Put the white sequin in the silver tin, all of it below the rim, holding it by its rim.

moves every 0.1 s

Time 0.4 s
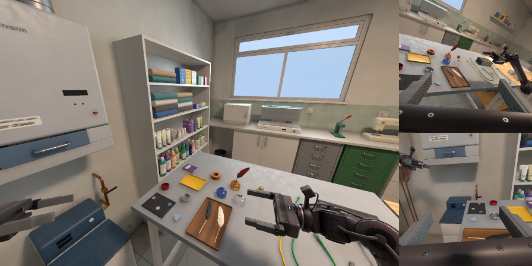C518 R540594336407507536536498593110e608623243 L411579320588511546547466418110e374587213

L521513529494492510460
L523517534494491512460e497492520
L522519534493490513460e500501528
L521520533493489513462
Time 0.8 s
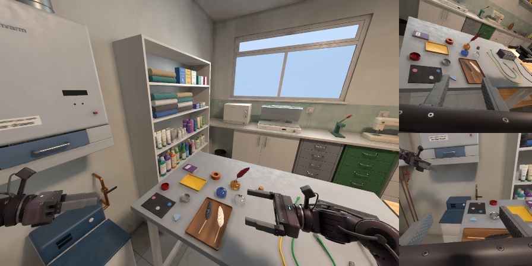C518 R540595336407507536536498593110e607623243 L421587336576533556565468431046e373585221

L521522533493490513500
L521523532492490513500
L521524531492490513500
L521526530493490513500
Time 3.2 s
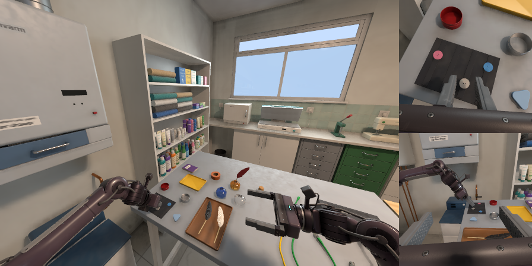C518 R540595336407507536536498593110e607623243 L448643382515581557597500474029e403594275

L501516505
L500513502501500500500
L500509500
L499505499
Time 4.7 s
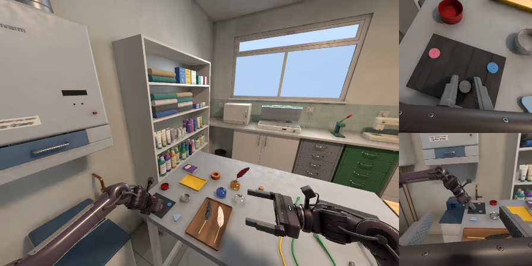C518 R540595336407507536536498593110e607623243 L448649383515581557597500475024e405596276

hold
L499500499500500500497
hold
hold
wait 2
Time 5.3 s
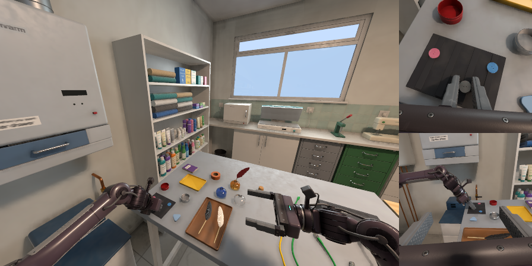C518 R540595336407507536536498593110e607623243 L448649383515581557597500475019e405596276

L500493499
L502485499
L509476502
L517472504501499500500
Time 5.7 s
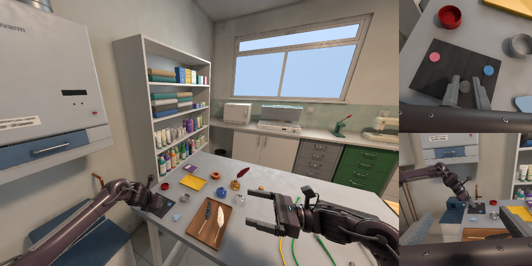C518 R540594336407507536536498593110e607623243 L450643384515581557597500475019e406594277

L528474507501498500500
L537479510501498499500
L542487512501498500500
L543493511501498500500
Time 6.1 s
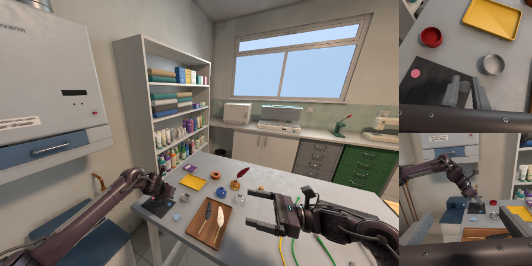C518 R540595336407507536536498593110e607623243 L465635389513580559597500478019e415590284

L538498510501498500500
L531502508
L522503505501499499500
L514503502
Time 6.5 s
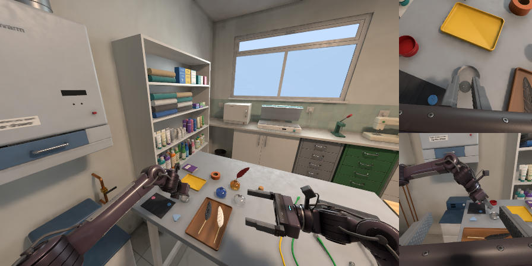C518 R540595335407507536536498593110e607623242 L479635393512579560598500480019e427588289

L506502500501500500500
hold
hold
hold
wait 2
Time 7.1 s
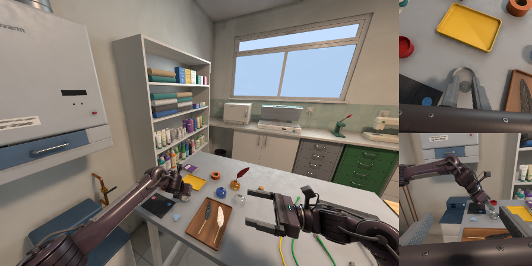C518 R540595335407507536536498593110e607623242 L481636393512579560598500480019e428588289

L499498497
hold
L499499498
hold
hold
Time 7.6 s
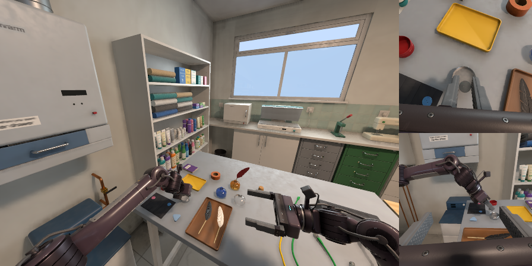C518 R540595335407507536536498593110e607623242 L481636393512579560598500480019e428589289

L500505504
L500512509
L500516510
L500517508
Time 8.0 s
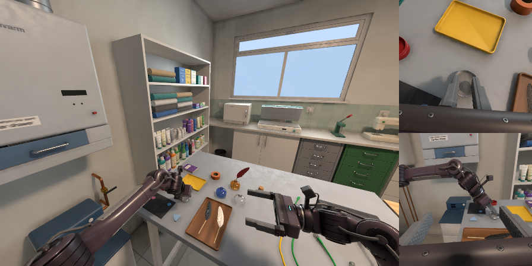C518 R540595335407507536536498593110e607623242 L481641397512579560598500480019e431588290

L500516504
L499512501
L500507499
L500504499
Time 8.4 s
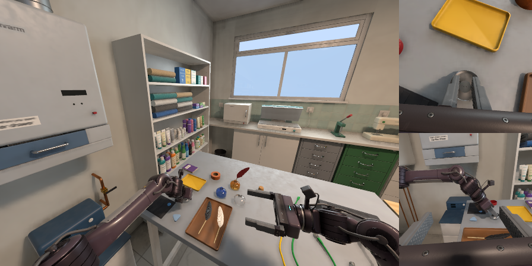C518 R540594335407507536536498593110e607623242 L482647398512579560598500480019e434590290

hold
hold
hold
L498499498
L498499498500500500503
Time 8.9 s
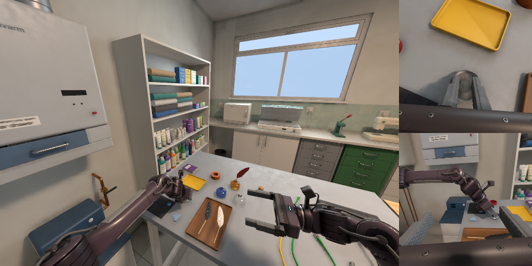C518 R540595335407507536536498593110e607623242 L481647398512579560598500480019e434590290

L499499498
L500498498
L500493498
L499487498
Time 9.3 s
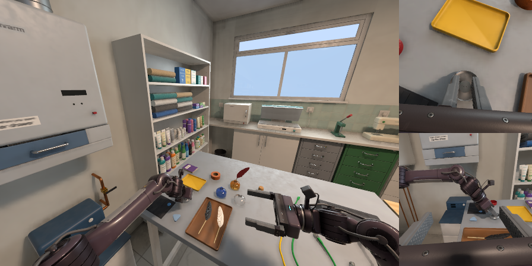C518 R540595335407507536536498593110e607623242 L482645398512579560598500480019e434590290

L498479496
L497472492500500499540
L497466487500500499540e490496499
L496463482500500500540
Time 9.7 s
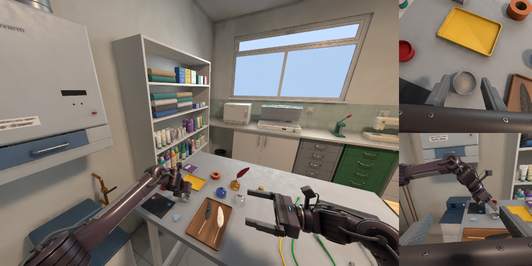C518 R540595335407507536536498593110e607623242 L481635395513579560598499480051e430588290

L495464477500500500540
L494466475500500500540
L495473477499500500530
L496481482
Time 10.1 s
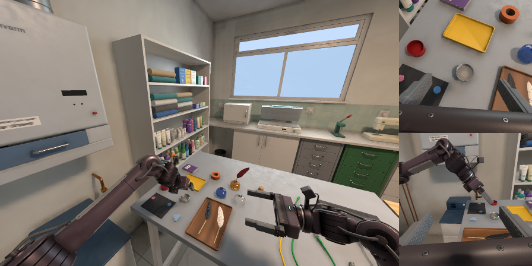C518 R540595335407507536536498593110e607623242 L479620385513579560598500480110e423586288

L498490489
hold
hold
hold
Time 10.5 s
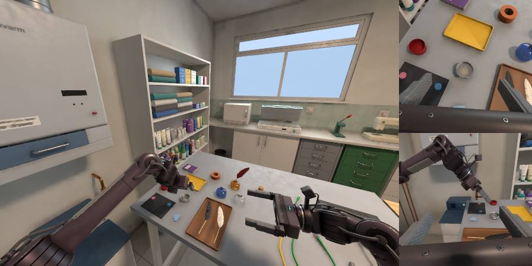C518 R540595335407507536536498593110e607623242 L478618383513579560598500480109e422586288

L499499498
hold
hold
hold
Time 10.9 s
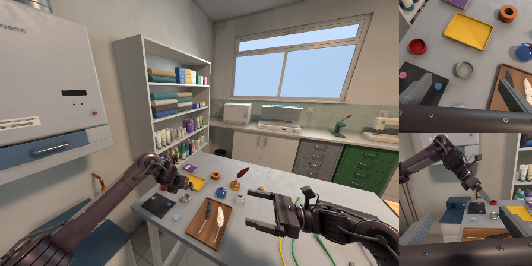C518 R540595335407507536536498593110e607623242 L478618383513579560598500480109e422586288

hold
hold
hold
hold
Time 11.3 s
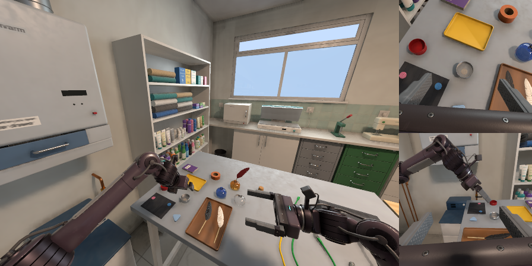C518 R540595335407507536536498593110e607623242 L478618383513579560598500480109e422586288

done
